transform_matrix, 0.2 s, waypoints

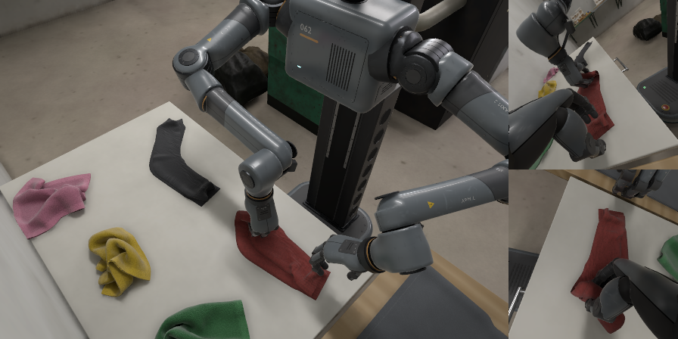R 435 78 156, -26 -54 -80, 34 72 -60, 7, tips 17 37 122, 25 59 124, 6 61 123, -13 56 121. L 438 321 208, -1 5 -100, -15 99 5, 41, tips 17 -18 123, 26 -75 125, 6 -76 124, -15 -75 121. Base. Camera 840 459 953, -47 -48 -74, -71 71 0
right matrix: -0.901 0.344 -0.263 0.435 0.433 0.725 -0.536 0.078 0.006 -0.597 -0.802 0.156; gripper: 0.007; thumb: 0.017 0.037 0.122; index: 0.025 0.059 0.124; middle: 0.006 0.061 0.123; ring: -0.013 0.056 0.121
left matrix: -0.988 -0.155 -0.009 0.438 -0.155 0.987 0.046 0.321 0.002 0.047 -0.999 0.208; gripper: 0.041; thumb: 0.017 -0.018 0.123; index: 0.026 -0.075 0.125; middle: 0.006 -0.076 0.124; ring: -0.015 -0.075 0.121
base: 0.000 0.000 0.000

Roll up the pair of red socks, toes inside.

right matrix: -0.912 0.296 -0.284 0.438 0.411 0.663 -0.626 0.083 0.003 -0.688 -0.726 0.154; gripper: 0.000; thumb: 0.018 0.048 0.118; index: 0.024 0.052 0.122; middle: 0.006 0.059 0.123; ring: -0.014 0.057 0.120
left matrix: -0.983 -0.181 -0.011 0.433 -0.181 0.983 0.028 0.333 0.006 0.030 -1.000 0.211; gripper: 0.042; thumb: 0.017 -0.017 0.123; index: 0.026 -0.076 0.125; ring: -0.015 -0.076 0.121
